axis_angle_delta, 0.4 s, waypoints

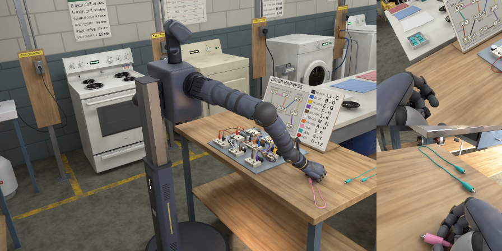R 482 -521 -11, 40 32 -86, 63 -77 0, 3, tips 17 33 106, 18 57 108, 6 44 74, -10 40 66, -22 39 60. L 321 433 271, -6 -34 -94, -98 17 0, 14, tips 17 -27 106, 17 -67 108, 7 -44 74, -10 -40 67, -21 -39 59. Base. Camera -650 -1454 865, 42 82 -38, 87 -48 -8

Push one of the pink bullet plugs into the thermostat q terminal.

right position: 0.0 0.0 -0.1; gripper: 0.0; thumb: 0.1 0.5 -0.2; index: 0.1 -0.5 -0.4; middle: 0.0 0.0 -0.3; ring: 0.0 0.0 -0.3; little: 0.1 0.0 -0.3
left position: 0.0 0.0 0.0; thumb: 0.0 0.0 0.0; index: 0.0 0.0 0.0; middle: 0.0 0.0 0.0; ring: 0.0 0.0 0.0; little: 0.0 0.0 0.0
